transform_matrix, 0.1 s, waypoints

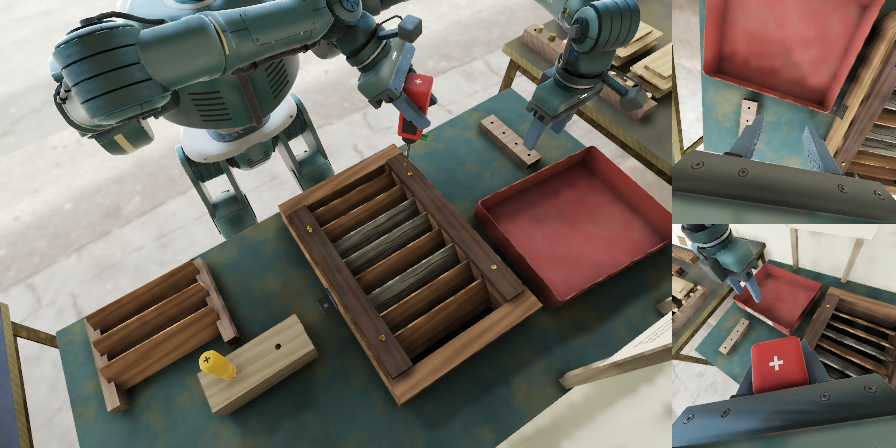R 343 231 270, 53 44 -72, 65 -76 1, 42. L 451 424 187, 0 1 -100, 0 -100 -1, 56. Base. Camera 694 -105 743, -46 19 -87, 51 85 -8
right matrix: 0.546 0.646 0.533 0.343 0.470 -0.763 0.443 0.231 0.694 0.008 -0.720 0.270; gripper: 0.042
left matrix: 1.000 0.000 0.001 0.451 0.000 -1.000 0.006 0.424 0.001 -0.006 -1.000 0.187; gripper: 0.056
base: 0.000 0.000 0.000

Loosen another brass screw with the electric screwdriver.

right matrix: 0.543 0.642 0.540 0.344 0.461 -0.766 0.448 0.245 0.702 0.006 -0.713 0.263; gripper: 0.032
left matrix: 1.000 0.001 0.000 0.451 0.001 -1.000 0.000 0.423 0.000 0.000 -1.000 0.187
base: 0.000 0.000 -0.001
